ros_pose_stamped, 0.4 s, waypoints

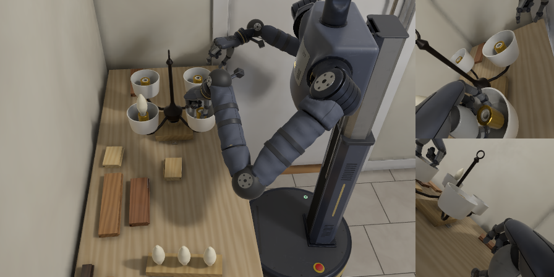R 393 -324 962, 47 24 -85, 76 38 53, 32, tips 15 14 124, 15 79 126, 6 44 74, -10 40 66, -21 39 60. L 435 28 998, 0 0 -100, -67 75 0, 13, tips 3 -28 124, 24 -66 125, 7 -45 70, -10 -42 61, -21 -41 56. Base. Camera 389 1093 1894, 2 -72 -69, -100 -3 0
right_pose: {position: {x: 0.3928, y: -0.3245, z: 0.9625}, orientation: {x: 0.506, y: 0.817, z: 0.235, w: 0.144}}
right_gripper: {position: 0.0321}
right_thumb: {thumb_x: 0.0152, thumb_y: 0.0144, thumb_z: 0.1241}
right_index: {index_x: 0.0153, index_y: 0.0794, index_z: 0.1255}
right_middle: {middle_x: 0.0063, middle_y: 0.0436, middle_z: 0.0744}
right_ring: {ring_x: -0.0099, ring_y: 0.0404, ring_z: 0.0660}
right_little: {little_x: -0.0215, little_y: 0.0393, little_z: 0.0597}
left_pose: {position: {x: 0.4350, y: 0.0277, z: 0.9981}, orientation: {x: 0.356, y: -0.934, z: 0.001, w: 0.001}}
left_gripper: {position: 0.0132}
left_thumb: {thumb_x: 0.0029, thumb_y: -0.0275, thumb_z: 0.1236}
left_index: {index_x: 0.0245, index_y: -0.0665, index_z: 0.1253}
left_middle: {middle_x: 0.0067, middle_y: -0.0449, middle_z: 0.0696}
left_ring: {ring_x: -0.0098, ring_y: -0.0422, ring_z: 0.0613}
left_little: {little_x: -0.0214, little_y: -0.0408, little_z: 0.0561}
base: {forward: 0.0000, left: 0.0000, turn_left: 0.000}

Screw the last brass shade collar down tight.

right_pose: {position: {x: 0.3929, y: -0.3245, z: 0.9624}, orientation: {x: 0.506, y: 0.817, z: 0.235, w: 0.144}}
right_thumb: {thumb_x: 0.0154, thumb_y: 0.0143, thumb_z: 0.1241}
right_middle: {middle_x: 0.0061, middle_y: 0.0435, middle_z: 0.0746}
right_ring: {ring_x: -0.0100, ring_y: 0.0402, ring_z: 0.0655}
right_little: {little_x: -0.0211, little_y: 0.0396, little_z: 0.0596}
left_pose: {position: {x: 0.4350, y: 0.0278, z: 0.9982}, orientation: {x: 0.356, y: -0.935, z: 0.001, w: 0.001}}
left_gripper: {position: 0.0034}
left_thumb: {thumb_x: -0.0036, thumb_y: -0.0316, thumb_z: 0.1241}
left_index: {index_x: 0.0320, index_y: -0.0617, index_z: 0.1250}
left_middle: {middle_x: 0.0067, middle_y: -0.0449, middle_z: 0.0697}
left_ring: {ring_x: -0.0099, ring_y: -0.0421, ring_z: 0.0608}
left_little: {little_x: -0.0217, little_y: -0.0408, little_z: 0.0558}
base: {forward: -0.0001, left: 0.0000, turn_left: 0.000}
